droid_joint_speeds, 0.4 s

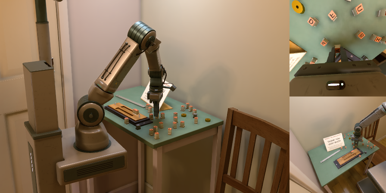R joints 20 33 49 119 -36 45 -87, 464 145 44, 0 -1 -100, -66 -75 1, 15. Torso joints 450. Base. Camera -496 -1549 843, 44 83 -34, 88 -47 0

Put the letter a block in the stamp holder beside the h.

[-0.07, -0.18, 0.06, -0.01, 0.23, 0.09, 0.27, 0.89, 0.000, 0.000, 0.000, 0.000]
